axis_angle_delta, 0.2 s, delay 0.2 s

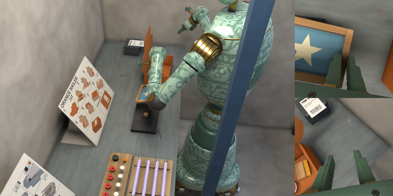R 453 -263 1025, 64 -1 -77, -1 -100 0, 34. L 349 219 932, 16 7 -99, 39 -92 -1, 11. Base. Camera -393 1260 1968, 44 -60 -67, -80 -60 1

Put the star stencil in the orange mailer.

right position: 0.0 0.0 0.0; rotation: 0.76 -0.33 0.55 0.1
left position: 1.8 -9.8 0.1; rotation: 0.39 -0.91 -0.17 7.6; gripper: 0.0
